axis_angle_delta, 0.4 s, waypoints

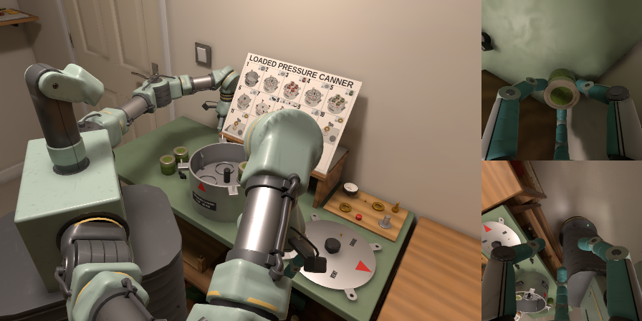R 294 -352 328, 0 0 -100, -93 36 0, 59, tips 0 -38 146, 32 19 146, -32 19 146. L 566 516 56, 0 0 -100, -18 98 0, 50, tips 0 33 146, 29 -16 146, -29 -17 146. Base. Camera 113 -636 771, 34 75 -57, 92 -39 4

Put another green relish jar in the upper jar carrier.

right position: 0.0 0.0 0.0; gripper: 5.9; thumb: 0.0 0.0 0.0; index: 0.0 0.0 0.0; middle: 0.0 0.0 0.0
left position: -0.4 -0.2 3.9; rotation: -0.05 0.04 -1.00 1.0; gripper: 3.5; thumb: 0.0 -3.0 -1.4; index: -3.8 2.2 -2.4; middle: 3.8 2.2 -2.3
base: 0.0 0.0 0.0
